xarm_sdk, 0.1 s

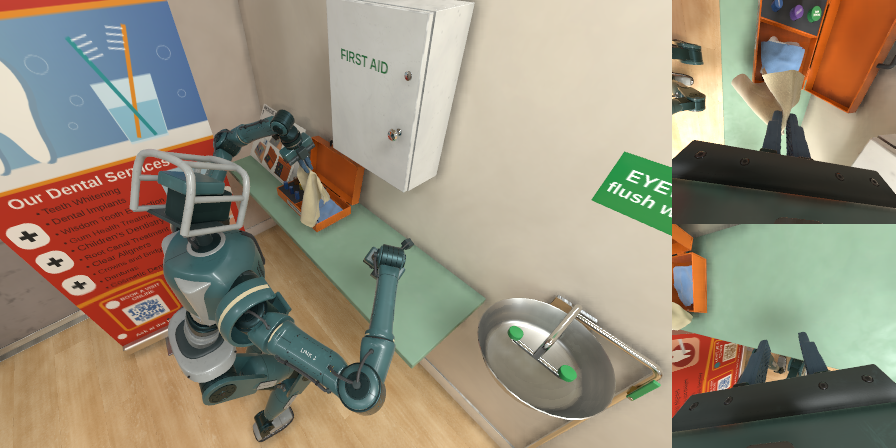R 437 -260 159, 27 42 -87, 33 -88 -33, 40. L 458 164 313, 34 0 -94, 94 0 34, 8. Base. Camera -4 -684 935, 41 60 -69, 81 -59 -4
right.set_servo_cartesian([437.2, -259.6, 158.8, -159.2, -22.2, 12.6])
right.set_gripper_position(312)
left.set_servo_cartesian([457.5, 164.2, 313.2, 160.1, 0.1, 89.8])
left.set_gripper_position(65)
base.move(0.0, 0.0, 0.0)

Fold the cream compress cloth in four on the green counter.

right.set_servo_cartesian([443.3, -255.6, 159.7, -157.6, -25.2, 18.6])
right.set_gripper_position(323)
left.set_servo_cartesian([456.1, 152.7, 314.3, 160.1, 0.1, 89.8])
left.set_gripper_position(35)
base.move(-0.1, 0.1, 0.0)
